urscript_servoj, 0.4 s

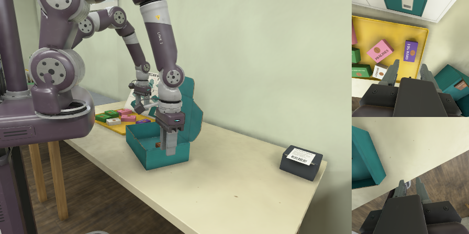R joints 17 11 36 116 0 18 -17, 331 -271 151, 0 0 -100, 0 -100 0, 30. L joints 17 37 23 91 1 29 3, 451 311 112, -1 -1 -100, 35 -94 0, 58. Torso joints 738. Base. Camera 64 -799 451, 46 83 -32, 88 -46 5
servoj([0.2992, 0.1848, 0.6229, 2.0282, 0.0055, 0.3072, -0.3054]) # right
rq_move(174) # right
servoj([0.3041, 0.6448, 0.4046, 1.5927, 0.0100, 0.5070, 0.0470]) # left
rq_move(97) # left
set_torso([0.738])
set_base([0.000, 0.000, 0.0000])

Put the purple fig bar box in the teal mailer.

servoj([0.2960, 0.1868, 0.6216, 2.0255, 0.0004, 0.3103, -0.2973]) # right
servoj([0.3079, 0.7255, 0.4172, 1.5377, -0.0044, 0.4659, 0.0775]) # left
set_base([0.000, 0.000, -0.0002])
